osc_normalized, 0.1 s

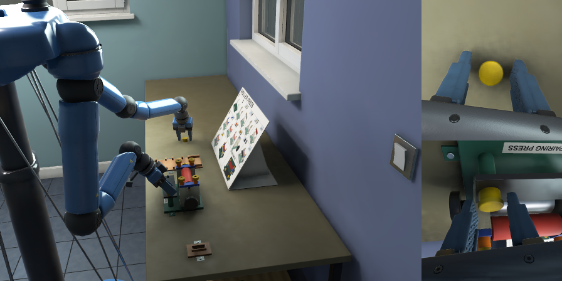R 358 -60 85, 58 -4 -82, 7 100 0, 37. L 653 470 19, 19 29 -94, 83 -56 0, 48. Base. Camera -76 -1279 868, 41 81 -42, 89 -46 -3

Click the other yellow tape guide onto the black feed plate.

[0.000, 0.000, 0.000, 0.000, 0.000, 0.000, 0.22, 0.000, 0.000, 0.000, 0.000, 0.000, 0.000, 0.60, 0.000, 0.000, 0.000]
